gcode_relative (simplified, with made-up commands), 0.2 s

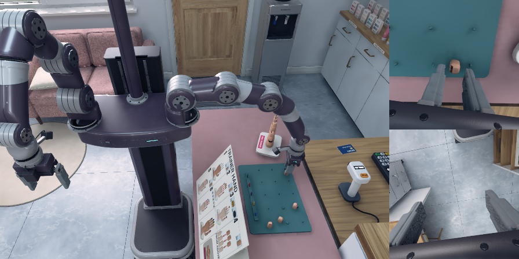R 342 -230 409, 0 0 -100, 0 100 0, 94. L 75 676 62, 0 -1 -100, -99 17 0, 30. Base. Camera 834 220 1105, -71 1 -70, 4 100 -3

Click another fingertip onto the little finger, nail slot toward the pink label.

G4 P0
